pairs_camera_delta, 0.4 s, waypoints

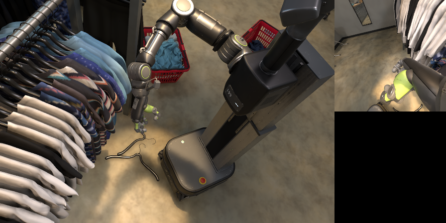R -62 55 982, 57 64 52, -68 72 -13, 29, tips 18 20 98, 19 80 98, 6 50 71, -12 46 64, -26 44 58. Camera 1812, 18 -49 -85

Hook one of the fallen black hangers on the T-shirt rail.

position x=-9 y=+70 z=+129 rotation rx=+1.7 ry=+12.5 rz=+13.4 grip=-1 thumb thumb_x=+0 thumb_y=+0 thumb_z=+0 index index_x=+0 index_y=+0 index_z=-1 middle middle_x=+0 middle_y=+0 middle_z=+0 ring ring_x=+0 ring_y=+0 ring_z=+0 little little_x=+1 little_y=+0 little_z=+0
